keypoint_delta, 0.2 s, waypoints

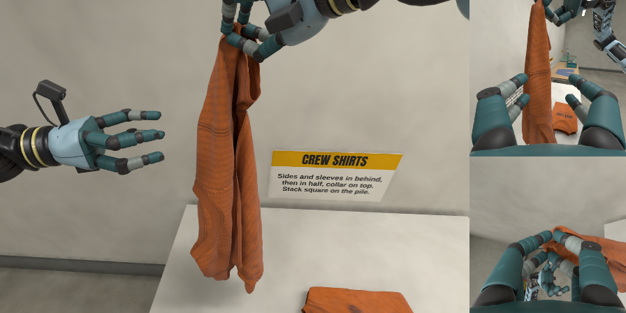R 5 3 361, -64 26 73, 53 83 16, 0, tips 19 0 129, 19 14 130, -19 6 128, -19 -7 127. L -131 153 313, 97 0 26, 26 0 -97, 60, tips 19 39 131, 19 -38 131, -19 -38 131, -19 38 131. Base. Head 3 32. Camera 1663, 0 53 85, 100 0 0

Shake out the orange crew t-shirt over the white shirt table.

R514500510476498474474498477t500525481i500458469m500467474r500533474 L500500500499500504501500495t500500500i500500500m500500500r500500500 B500500500 E500501
